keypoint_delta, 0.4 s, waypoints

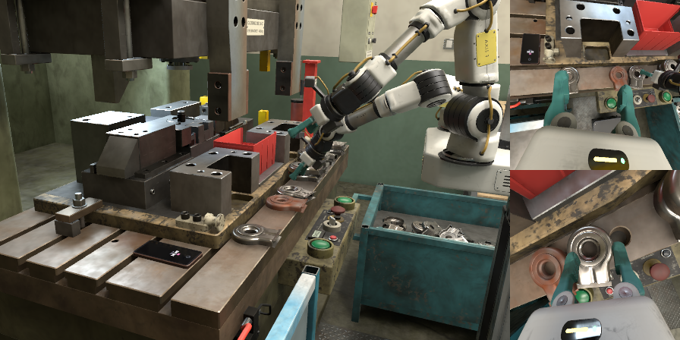R 156 453 1398, -47 83 30, 54 0 84, 48. L 125 236 1082, -63 63 45, 61 3 79, 72. Camera 533, 1 30 95, 100 -2 0

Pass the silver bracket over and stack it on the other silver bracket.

R493534520512509496513509495 L526565524492462523506503517
